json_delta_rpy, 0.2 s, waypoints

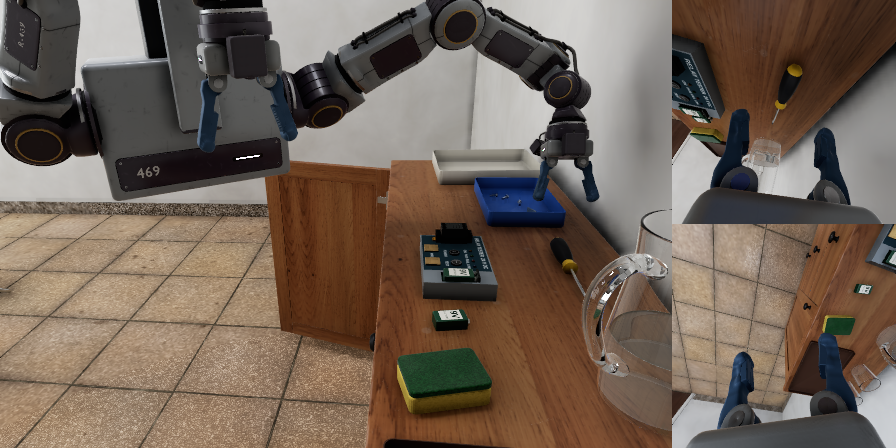R 367 16 1099, 0 0 -100, 0 100 0, 72. L 308 565 912, 37 -23 -90, 52 86 -1, 72. Base. Camera 853 -88 1209, -85 35 -41, 40 92 -4

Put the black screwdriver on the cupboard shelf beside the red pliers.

{"right": {"position": {"x": 0.3, "y": -0.4, "z": 0.1}, "rotation": {"roll": -0.1, "pitch": 0.0, "yaw": 0.0}}, "left": {"position": {"x": 7.4, "y": 0.0, "z": -36.2}, "rotation": {"roll": -0.8, "pitch": -2.0, "yaw": -2.0}}, "base": {"forward": 0.1, "left": -0.1, "turn_left": 0.0}}
